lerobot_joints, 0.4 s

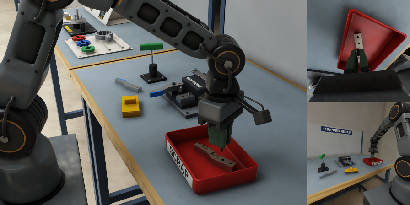R joints 15 18 106 0 56 -139, 477 -108 68, 1 0 -100, -82 -57 0, 9. Torso joints 421. Base. Camera 177 -724 509, 22 86 -46, 96 -26 -3
{"j1.pos": 14.5, "j2.pos": 17.6, "j3.pos": 106.1, "j4.pos": 0.0, "j5.pos": 55.9, "j6.pos": -139.2, "grip.pos": 9, "t1.pos": 421.5, "forward.pos": 0.0, "left.pos": 0.0, "turn_left.pos": 0.0}

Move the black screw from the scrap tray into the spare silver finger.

{"j1.pos": 3.5, "j2.pos": 10.7, "j3.pos": 111.8, "j4.pos": -0.1, "j5.pos": 57.1, "j6.pos": -128.6, "grip.pos": 0, "t1.pos": 421.4, "forward.pos": 0.0, "left.pos": 0.0, "turn_left.pos": 0.0}
